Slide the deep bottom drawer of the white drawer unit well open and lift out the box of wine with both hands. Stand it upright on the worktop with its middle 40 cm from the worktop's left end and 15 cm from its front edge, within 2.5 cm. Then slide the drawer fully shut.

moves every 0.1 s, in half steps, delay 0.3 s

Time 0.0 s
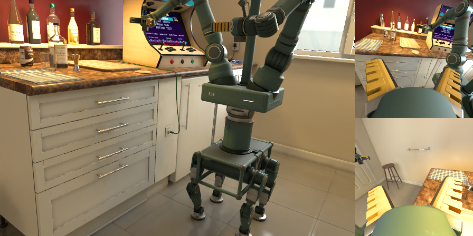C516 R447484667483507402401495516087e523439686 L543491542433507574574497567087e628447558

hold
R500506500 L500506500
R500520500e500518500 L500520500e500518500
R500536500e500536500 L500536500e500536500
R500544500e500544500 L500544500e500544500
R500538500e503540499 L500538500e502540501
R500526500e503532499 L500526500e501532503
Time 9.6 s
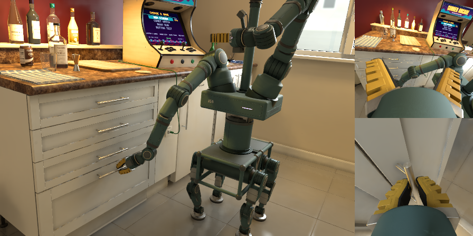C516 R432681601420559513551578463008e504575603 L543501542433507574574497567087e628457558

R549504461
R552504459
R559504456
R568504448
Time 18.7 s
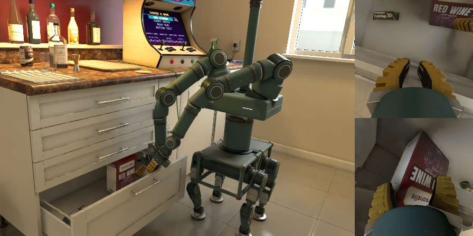C516 R449699645425563520513543411073e488583633 L475674588447585503545525586019e546561590

R516492454502476492500
R512492452504474493500
R508492451504474493500
R505492449504472493500
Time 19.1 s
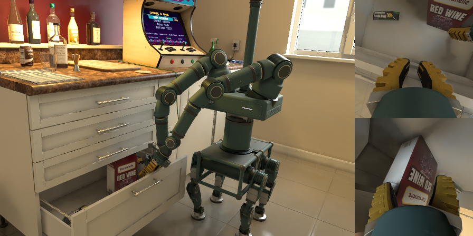C516 R454698637427567512524542412073e488581628 L475674588447585503545525586019e546561590

R501492447504472493500
R497494450505472496500
R494494448505470499500
R489494447505470499500
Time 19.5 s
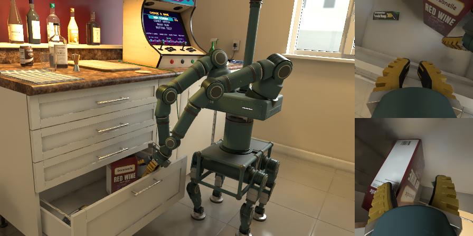C516 R458697628430572501541542419072e489578623 L475674588447585503545525586019e546561590

R487494448504472500500
R483494450503478502500
R481496454504484500500
R482496464
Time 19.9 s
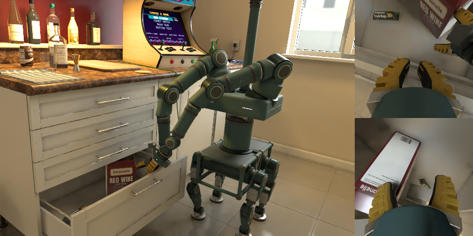C516 R458697618432573491556543430071e491577618 L475674588447585503545525586019e546561590

R483496474502494501500
R487498487
hold
hold
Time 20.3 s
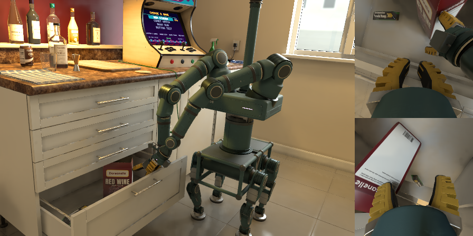C516 R456696609433573486563545437071e494576614 L475674588447585503545525586019e546561590

hold
R504492498505494496460 L504486498500500500505
R510482499510490494460e491472488 L505470499
R512466507517486494460 L511450502
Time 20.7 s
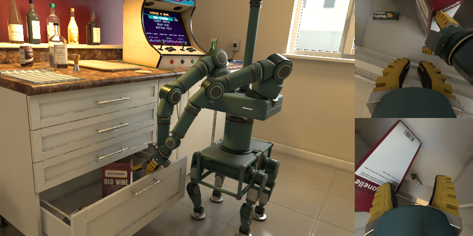C516 R455696607433573486563546438072e494576614 L475674588447585503545525586019e546561590

R511454521522484494500 L521442501502498497500
R506442529525484494500 L543444491509492489500
R502438532526484492462 L567458482515486483500
R499442530526482492500 L578464479517486482500
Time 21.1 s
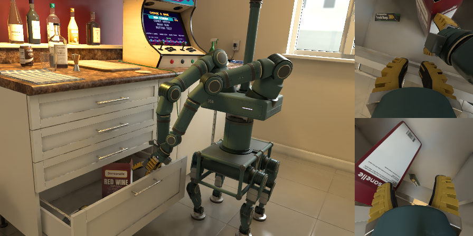C516 R457693608436576487568548445071e493571611 L477669588447585503545525586026e543553591

R494444526526480492500 L583464477518486481500
R484448519526482492500 L578468479517488482500
R474448512525484494500 L567472482515488486500
R474460508519488495500 L552478487512492488500
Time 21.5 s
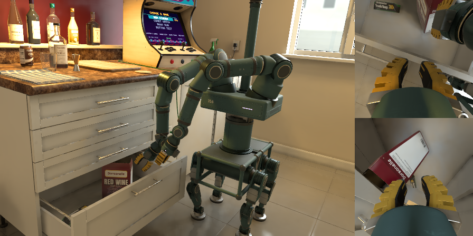C516 R458680614441581493577553464029e491557605 L489658585455589507539513591026e542536584

R483474506512492495500 L536486491508494491500
R491488504507496497500 L517494494
L505498499
R498500499
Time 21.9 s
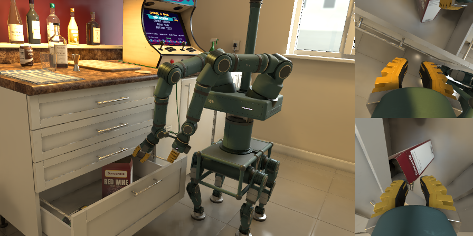C516 R454670617446584500583553483028e492546601 L503652581463592513532499595026e548527571

hold
R498502499502498501500
R493510500505492503500
R483518501506486506500
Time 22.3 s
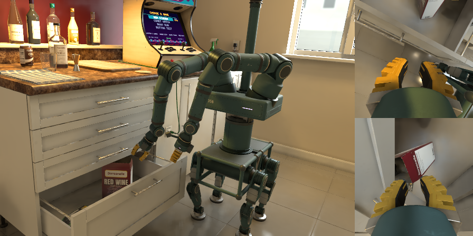C516 R452668618447585502584553486028e492545600 L506651580465593514531497595026e549526569

R474526501508482507500
R471532501510482506500
R474532501509488505500
R479528499
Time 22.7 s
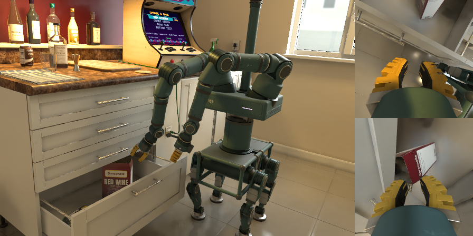C516 R451670618445584501583555492028e493548600 L506651580465593514531497595026e549526569

R484524500
R487522499
R490522501
R490518501
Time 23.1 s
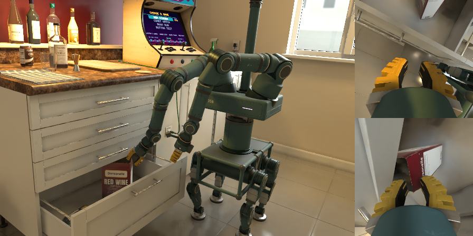C516 R445676618442582501582558502028e495557601 L506651580465593514531497595026e549526569

R495512501
hold
hold
R497500501500500500471
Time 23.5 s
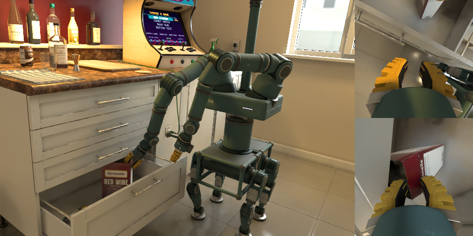C516 R443681618442582501582558502028e495562603 L506651580465593514531497595026e549526569

hold
hold
hold
hold
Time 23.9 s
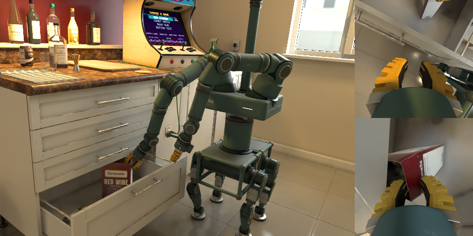C516 R443682618442582500582558502028e495562603 L506651580465593514531497595026e549526569

R491496499
hold
hold
R494494499499500506500
